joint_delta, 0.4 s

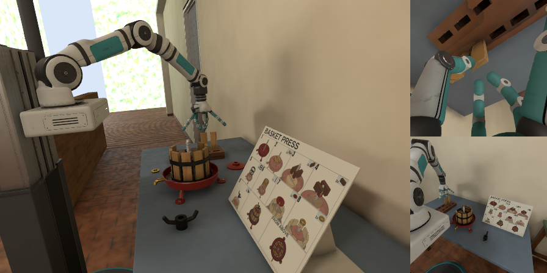R joints -35 61 66 0 53 -53, 611 391 161, 0 -1 -100, 3 100 -1, 27, tips 0 -22 146, 113 -37 129, 12 17 146, -13 18 146, -113 -37 129. Torso joints 785. Base. Camera 355 -943 470, 19 95 -26, 97 -21 -7

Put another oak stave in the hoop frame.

R500507499501491500501t500500500i500501500m501501500r500499500l500499500 B500500500
